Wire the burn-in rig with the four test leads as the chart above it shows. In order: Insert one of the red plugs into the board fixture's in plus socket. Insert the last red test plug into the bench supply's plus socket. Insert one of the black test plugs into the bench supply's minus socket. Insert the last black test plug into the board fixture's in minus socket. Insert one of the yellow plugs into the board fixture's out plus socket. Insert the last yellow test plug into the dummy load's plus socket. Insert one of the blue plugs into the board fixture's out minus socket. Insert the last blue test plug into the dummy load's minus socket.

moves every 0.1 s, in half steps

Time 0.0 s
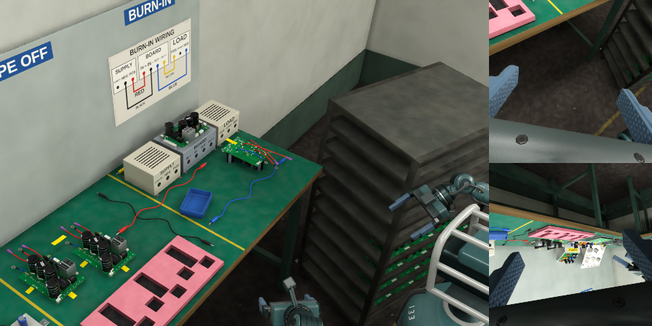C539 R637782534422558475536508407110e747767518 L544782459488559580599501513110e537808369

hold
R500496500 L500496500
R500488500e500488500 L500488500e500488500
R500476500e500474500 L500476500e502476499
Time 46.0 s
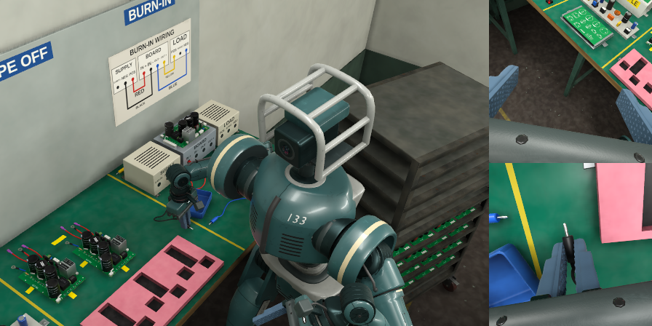C539 R469818560508600502446506416011e530769595 L522736394420559491490501600110e611761384

R458438563509566518500e514518482
R466444574500576507500e504506495
R493456569497582500500e508504494
R515470559496584495500
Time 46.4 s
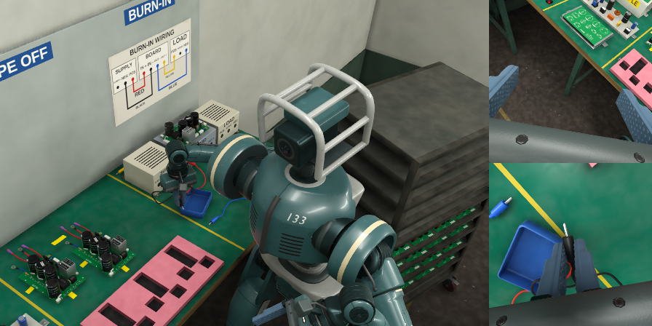C539 R464808573504600501413504451011e533771592 L522736395420559491490501600110e611761384

R521480567500588497500
R515486582507588500500
R514492593514586505500
R515496595517586509500
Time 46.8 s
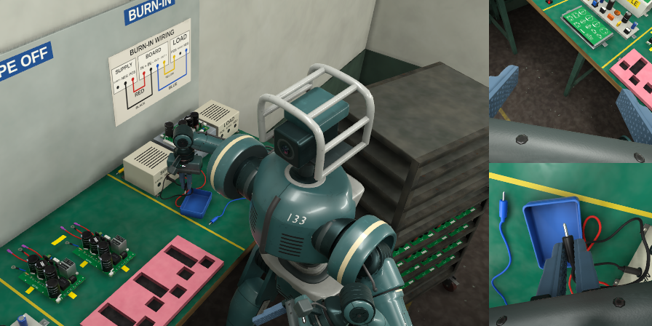C539 R469805592503600503402503522011e538773589 L522736395420559492490501600110e611761384

R518500592518582514500e526516472
R520502591516578518500e523522467
R524504590516578521500
R526504589513580523500
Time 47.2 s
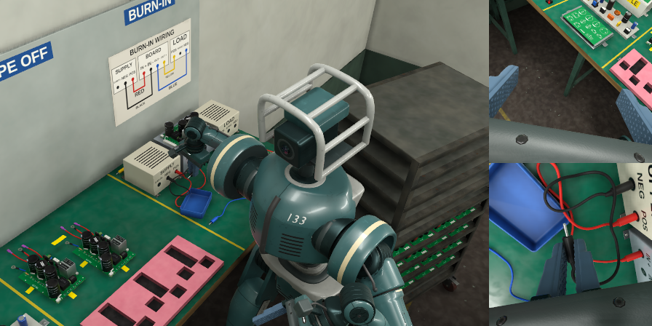C539 R474806611495599514432486572011e543777582 L522736395420559492490501600110e611761384

R531508590508584524500
R537512590502584526500
R544518587497584525500
R548522582490584526500e484528479
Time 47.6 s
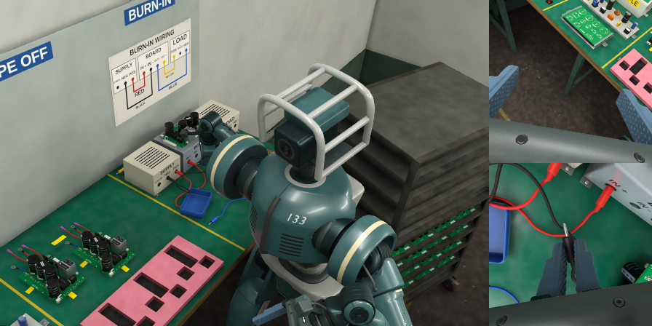C539 R481808628489598519483479596011e544782576 L522736394420559492490501600110e611761384

R541530577484584525500e471526489
R528536572481580522500e462520504
R503538563485566519500e454516513
R481536550488550514500
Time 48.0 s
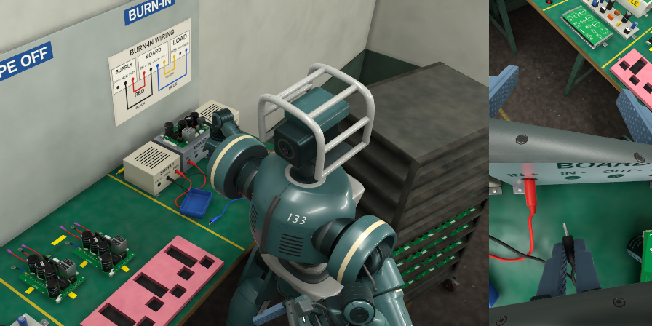C539 R487815643482597515540493591011e536787576 L522736395420559492490501600110e611762384

R470530536491534512500
R471522522495520506500
R482510509
hold
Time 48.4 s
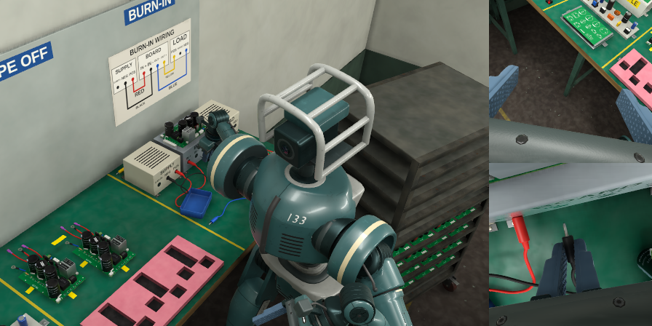C539 R482820648480597514556500583011e529788579 L522736395420559492490501600110e611761384

R500500500
hold
R498502501501500502500
R491506505503500508500
R486510508506500511500
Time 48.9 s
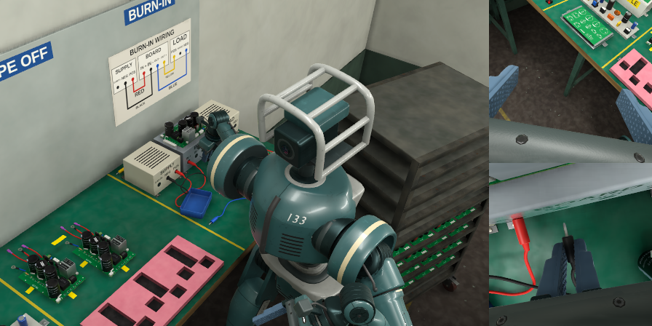C539 R481821649478596515556500583011e529788578 L522736395420559491490501600110e611761384

R484508512
R483504513502500503500
R478500514
R475500517
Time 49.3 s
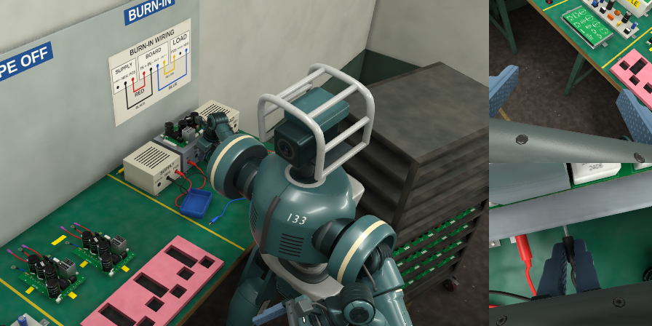C539 R477822651474595517556501583011e527788579 L522736394420559492490501600110e611761384

R472498519
R472498519
R475500517
R480500513
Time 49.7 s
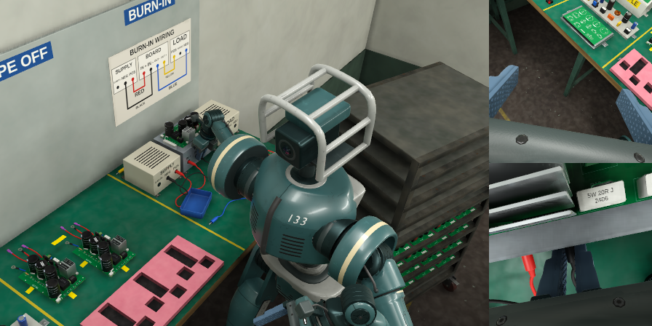C539 R475822652476596515556501583011e524787582 L522737394420559492490501600110e611761384

R492500506
R502500499
R503500498
hold
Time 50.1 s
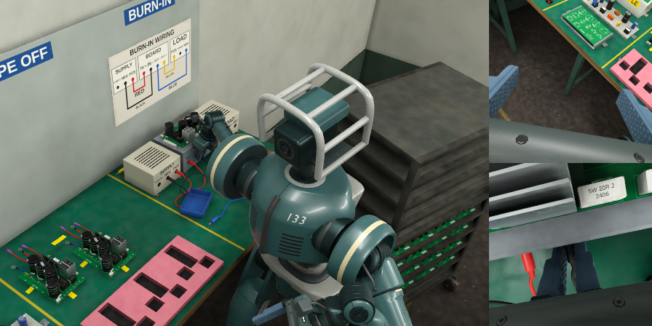C539 R475822652475595517556500583011e526788580 L521736395420559491490501600110e611761384

hold
R500500500
R498500501500500500518
hold
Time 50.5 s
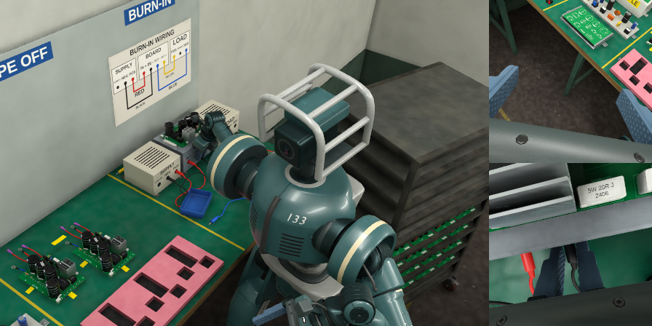C539 R475822653474595517556500583020e526788580 L522736394420559491490501600110e611761384

hold
hold
R502496499
R505486491500498500500
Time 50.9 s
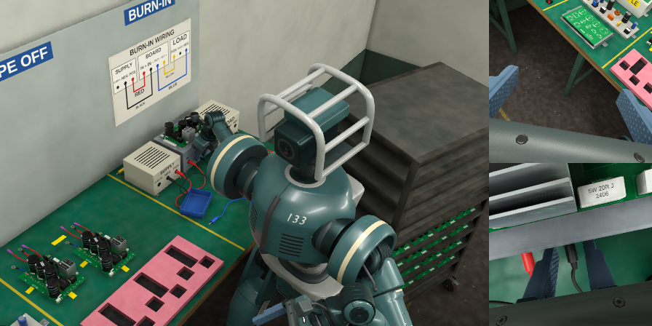C539 R475822652474595517556500583029e526788580 L522736394420559491490501600110e611761384

R510472480502496499500
R512452453504490499500
R507440427508482497500
R483452402511472494500e525516463
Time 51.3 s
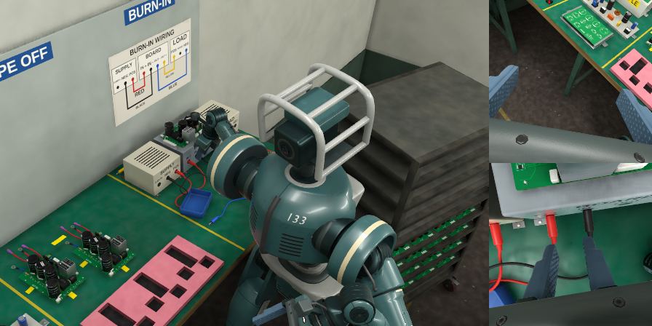C539 R477811641474595519548495588029e531789576 L522736395420559491490501600110e611761384

R460474389513466490500e512520463
R445492386513462487500
R436500388513460485500e514500492
R430504390515460483500e506492508
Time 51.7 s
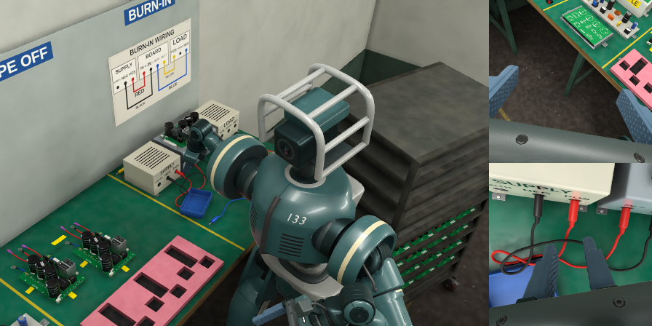C539 R465809617478595523521482596029e534791571 L522736394420559491490501600110e611761384

R425506393517458482500
R417506402520454480500
R410504416523452477500
R398504427529450475500
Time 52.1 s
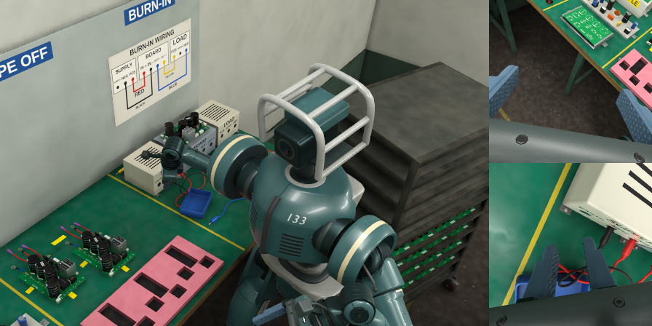C539 R447810598484593532484466593029e526790577 L522736394420559491490501600110e611761384

R392506442531452471500
R391508460533456467500
R392510477533460464500
R399510497532466463500
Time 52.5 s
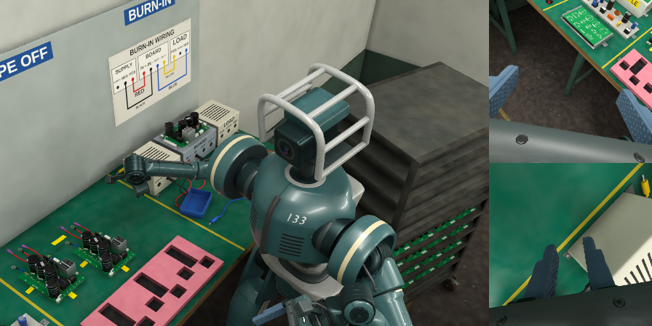C539 R424812591494586551448454572029e499784588 L522736395420559491490501600110e611761384

R409508512532472463500
R420508527531478461500
R425510540529480460500
R432512550528482458500
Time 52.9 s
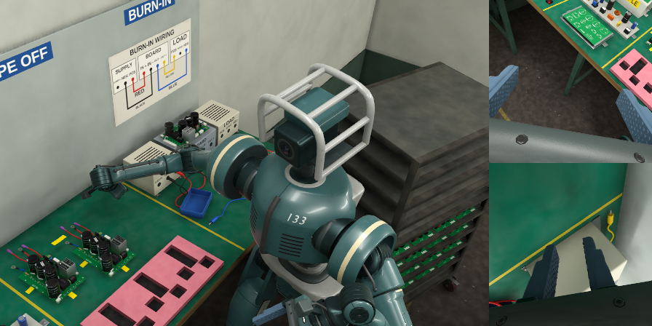C539 R409813596506574567427458553029e474773588 L522736394420559491490501600110e611761384

R437514559525482458500
R450516566522482460500
R461518573519480463500
R478520573512482470500
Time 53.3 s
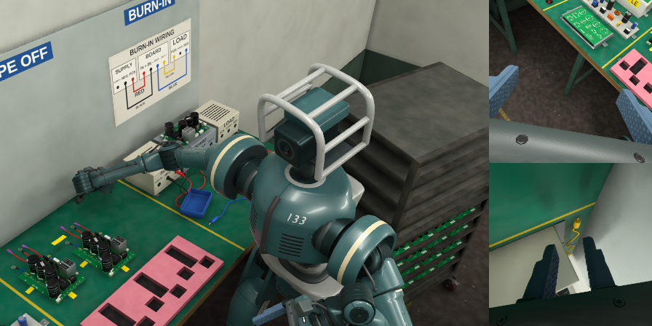C539 R397816612517555582409477535029e459765582 L522736394420559491490501600110e611761384

R490522566507486480500
R499522554503490485500
R502518539503494490500
R502512519500496497500
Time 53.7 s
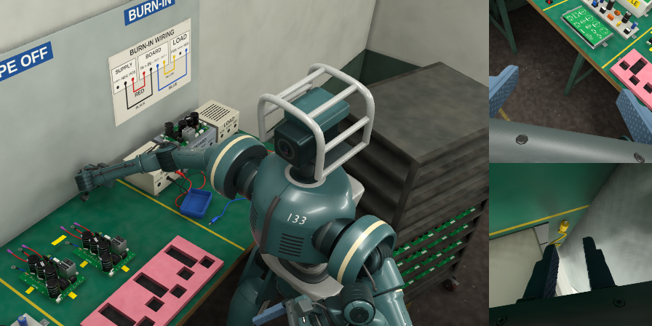C539 R397820623518550585405485529029e457765581 L522736395420559491490501600110e611761384

R501506504
hold
hold
R504508515499498498500
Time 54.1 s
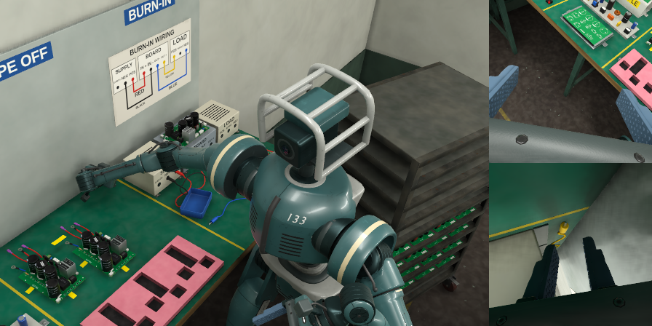C539 R397820623517551584405485528029e457765581 L522736394420559491490501600110e611761384

R508516530498498497500
R512522541496496495500
R513526543496496495500
R514522537
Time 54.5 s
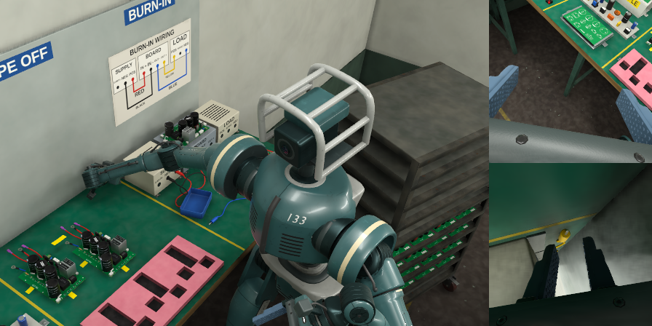C539 R399825632516552584404488526029e459765582 L522736395420559491490501600110e611761384

R512518526
R510516520
R509512515
R505506509
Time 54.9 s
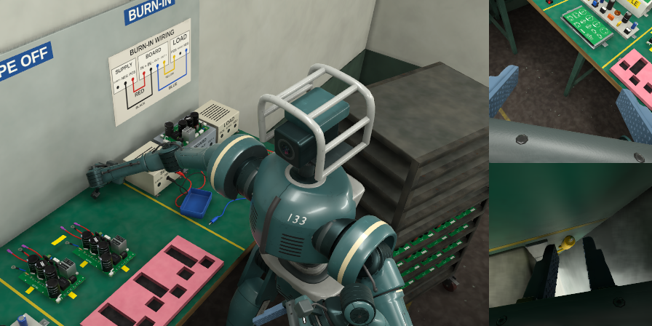C539 R401828635516552584404488526028e459766582 L522737394420559492490501600110e611761384

R502506506499500498472
hold
R501508504500498500500
hold
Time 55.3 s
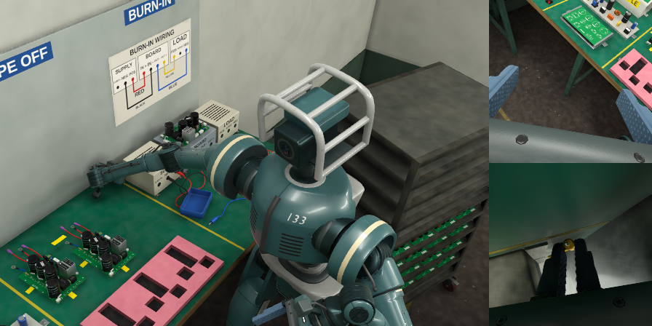C539 R401828636517552584404489526012e459766582 L522736395420559491490501600110e611761384

hold
hold
R498500497
R492498483
R483494462
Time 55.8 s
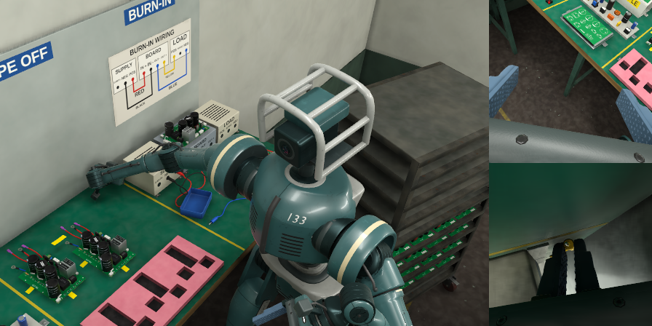C539 R401828635516552584404489526010e459767582 L522736395420559491490501600110e611761384

R476488436494500499500
R471488414487502500500
R475490398474504500500
R479494387464504500500
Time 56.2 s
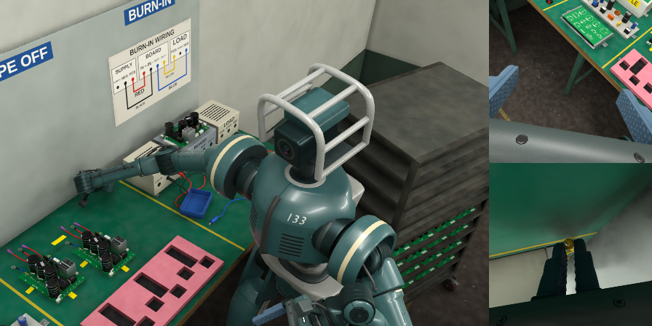C539 R395826618517560578404491528010e457767579 L522736394420559491490501600110e611761384

R483496387460504501500
R485498393463506498500
R484502407473504498500
R483508429486502498500
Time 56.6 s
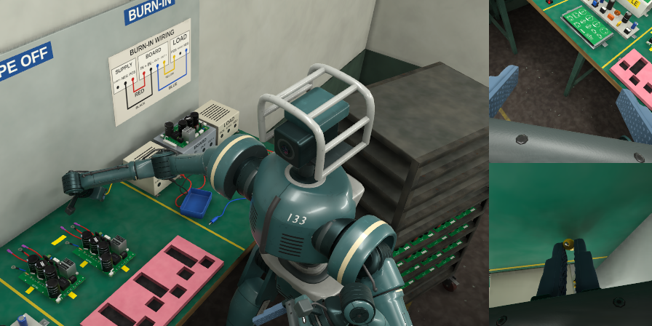C539 R391826593520578559405500532010e454768574 L522736394420559491490501600110e611761384

R487512447
R488510461498502501518
R493506478
hold
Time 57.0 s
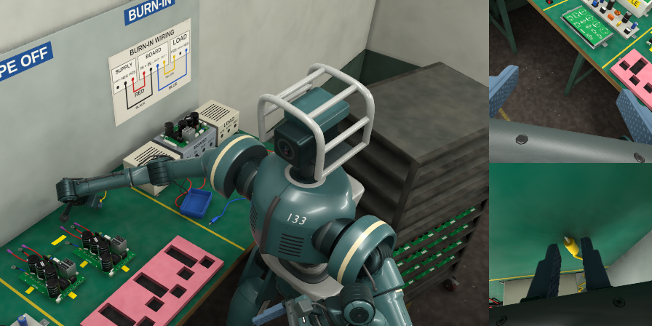C539 R389827586520579558405500533028e451770569 L522736394420559491490501600110e611761384

hold
hold
R500496503496500501500
R500492503488500504503
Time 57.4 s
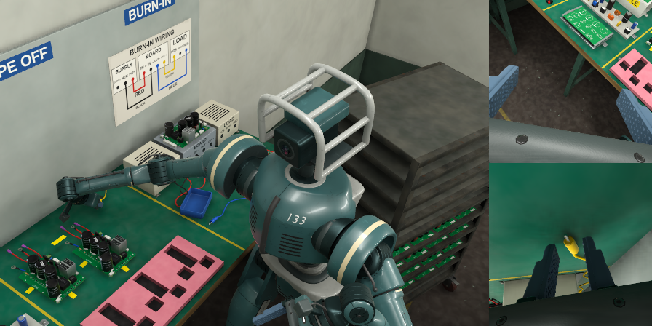C539 R389827586520580557405500533028e451770569 L522736394420559491490501600110e611761384

R500486503478500507500
R502482503472500509500
R502482503466500511500
R501486504464500512505
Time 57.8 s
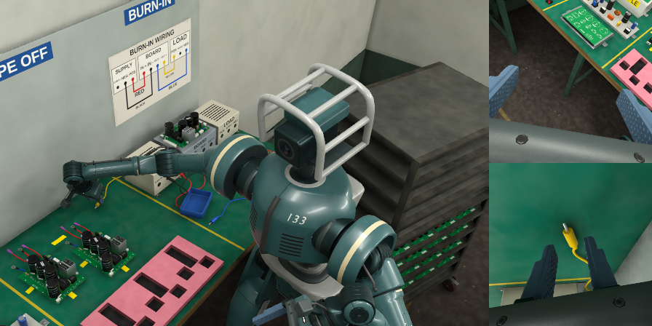C539 R390823587513592537405500532035e456768577 L522736394420559492490501600110e611761384

R501490504461500512500
R501492504461500512500
R501494504463500514500
R502496503463500514505
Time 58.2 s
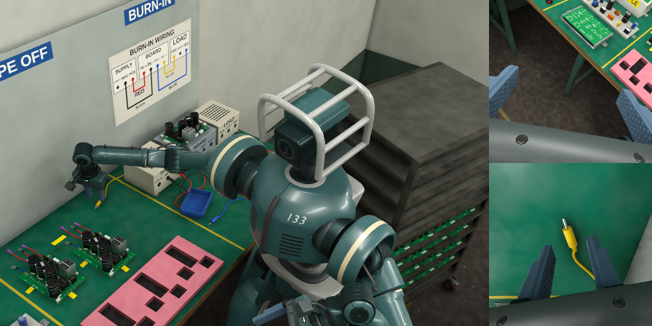C539 R390821588503599510405500532040e462769583 L522736394420559492490501600110e611761384

R502498503461500512500
R500496503463500511500
R500496503466500511500
R500496503469500512503
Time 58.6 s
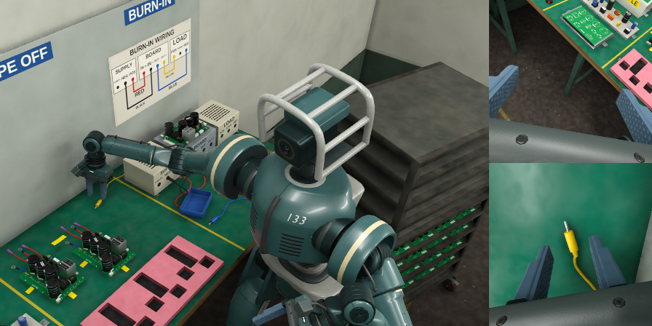C539 R390820589494598483405500532044e466772584 L522736395420559492490501600110e611761384

R502498503476500508500
R501500502485500504500
R500500500494500502500
hold
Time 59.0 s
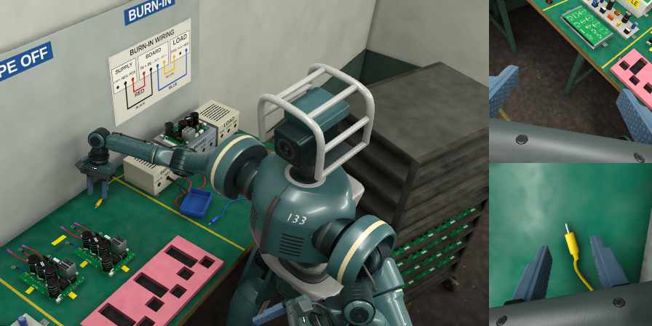C539 R390820589491596473405500532044e467773584 L522736395420559492490501600110e611761384

hold
R501504502500498500497
R501510502500496500488
R501518502502494499500
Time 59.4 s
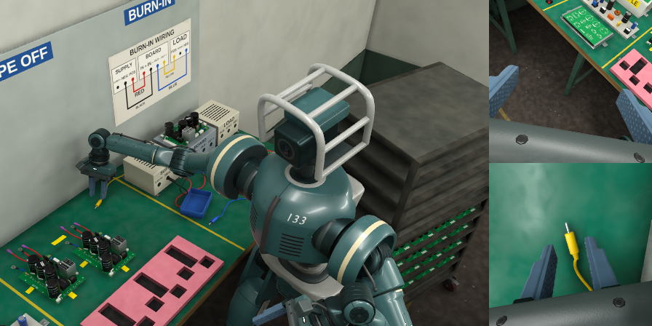C539 R390822589492596473405500530032e467773584 L522736395420559491490501600110e611761384

R501526502502492499494
R501530502500494500500
R501532502500494500500
R501528502
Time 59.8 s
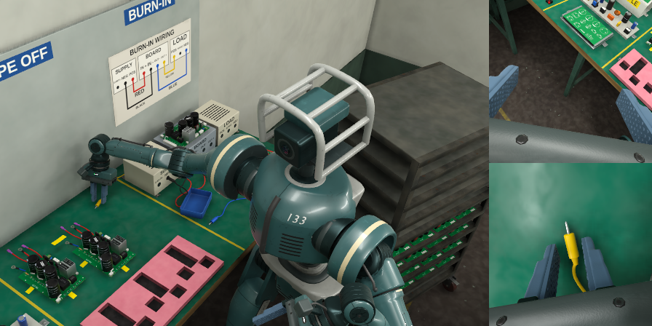C539 R390828590493596473403500525027e466773583 L522736395420559491490501600110e611761384

R498522501
R500512500
R500504500500500500474
hold
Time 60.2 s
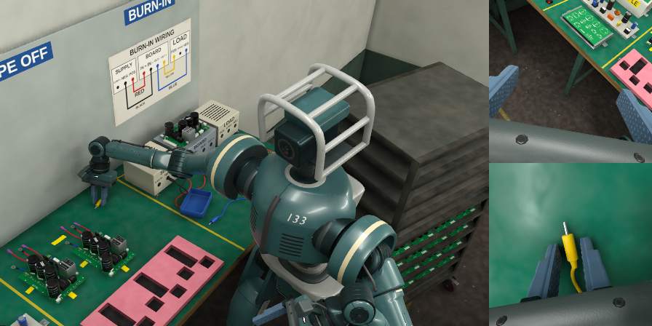C539 R390830590493596474403500525019e466773582 L522736394420559491490501600110e611761384

hold
hold
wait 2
R500500497
R498488491501502502500
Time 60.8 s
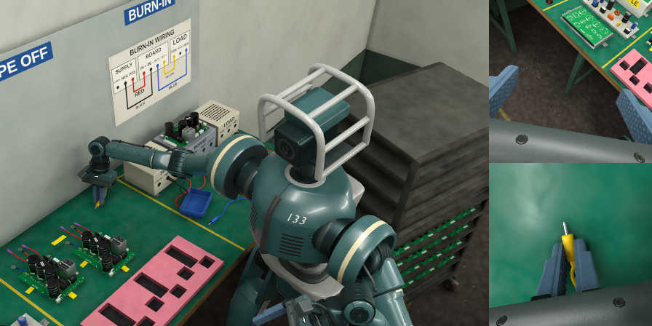C539 R390830590493596474403500525010e466773582 L522736394420559491490501600110e611761384

R494470479502504503500
R488440461504506505500
R486418443504508505500
R490408425502508506500e501510492
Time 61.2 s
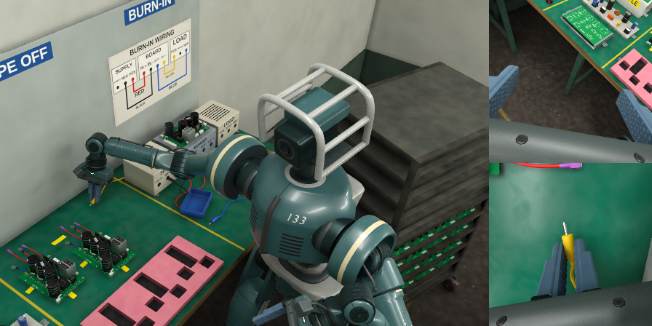C539 R389821584490597476404497529010e468775583 L522736395420559491490501600110e611761384

R500410412502508506500
R510418401500508503500e499500498
R521430393497506500500e500476523
R533444389495504496500e499462531
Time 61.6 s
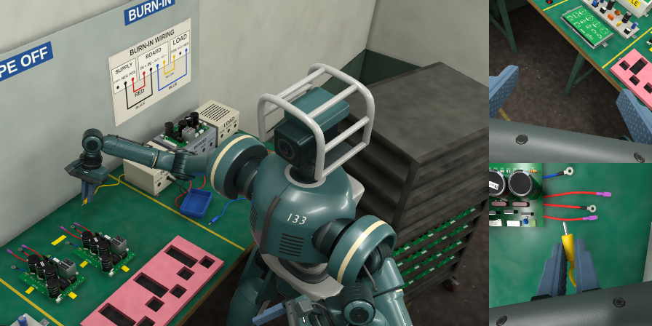C539 R390801562485596478407493535010e468774583 L522736394420559491490501600110e611761384

R542452384494504495500e494460528
R545456382492504493500e484468512
R547458381492506493500e476464508
R549456384491506492500e470464500
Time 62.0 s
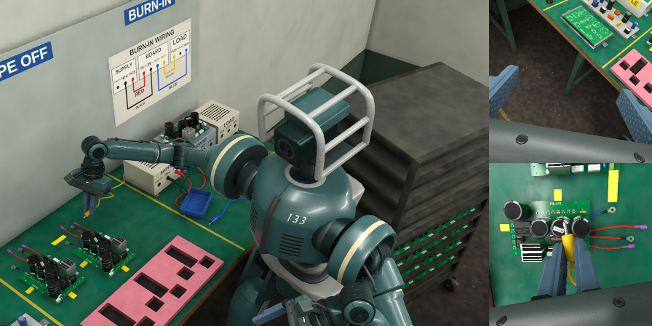C539 R399791537487596475408498539010e465767587 L522736395420559491490501600110e611761384

R554456390490506490500e467470493
R560448401487508490500
R570442411482510486500
R578436427479512483500e486484498
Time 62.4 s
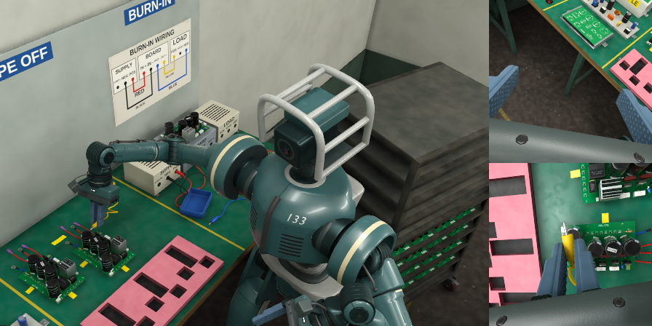C539 R412780516493594468411508544010e459762585 L522736394420559491490501600110e611761384

R585430440477514480500e492482503
R589428459473514478500e504506499
R592426472470516475500e514516502
R589430484472516474500e518514507
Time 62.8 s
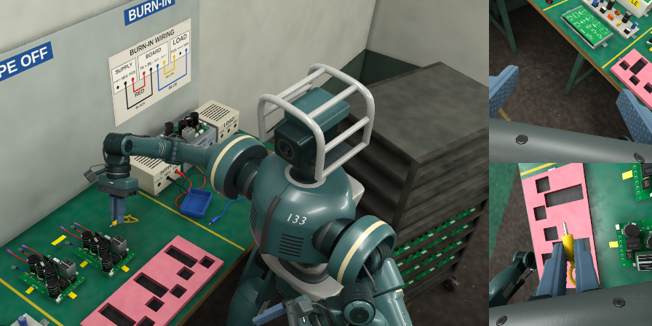C539 R430765507501588452418529550010e460762585 L522736394420559491490501600110e611761384

R587432491472516474500e520522503
R568446496479512479500
R542464498486508485500
R520482500491504492500
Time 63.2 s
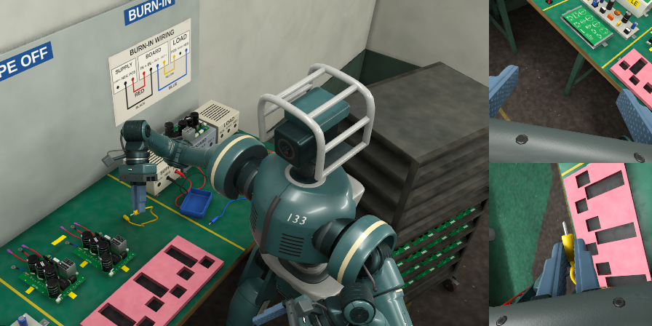C539 R445754505508579439429547552010e463766585 L522736395420559492490501600110e611761384

R507494500
hold
hold
hold
B499500497
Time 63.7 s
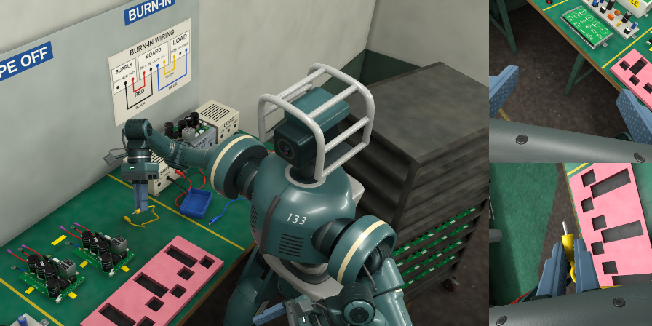C539 R446754505509577437430550551010e463767585 L522736394420559491490501600110e611761384

B497500488
B494500475
B490501463
B487501452
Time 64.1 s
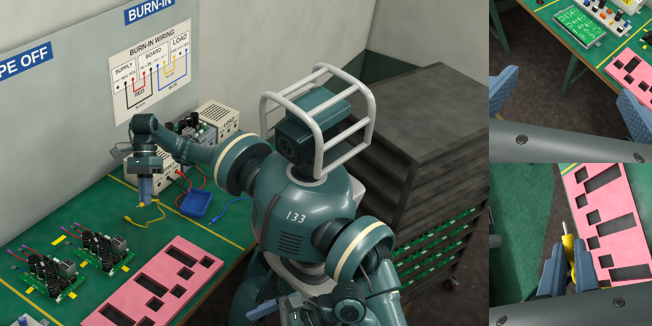C539 R448754514505577437433549555010e471767593 L516737398420559497497501600110e605761382

B485501443
B484501435
B482501429
B480502423
